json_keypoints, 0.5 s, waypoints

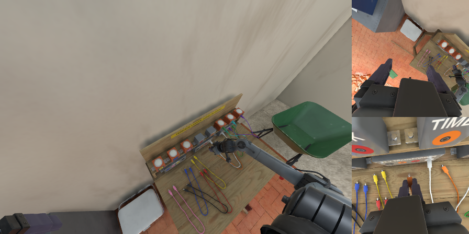R 352 -474 101, 39 1 -92, 4 -100 0, 12. L 321 210 652, 0 0 -100, 38 -92 0, 94. Base. Camera 221 -44 955, 50 -36 -79, -58 -81 0
{"right": {"points": [304.9, -475.5, 211.2, 351.0, -457.8, 100.6, 352.2, -490.3, 100.6]}, "left": {"points": [320.5, 210.5, 772.5, 342.8, 157.7, 652.7, 299.2, 263.0, 652.3]}, "base": [0.0, 0.0, 0.000]}

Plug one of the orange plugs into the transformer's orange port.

{"right": {"points": [316.5, -448.3, 165.2, 363.7, -440.0, 54.7, 362.9, -460.2, 54.7]}, "left": {"points": [321.3, 210.6, 772.6, 342.3, 157.3, 652.7, 300.1, 263.2, 652.4]}, "base": [0.1, -0.1, 0.001]}
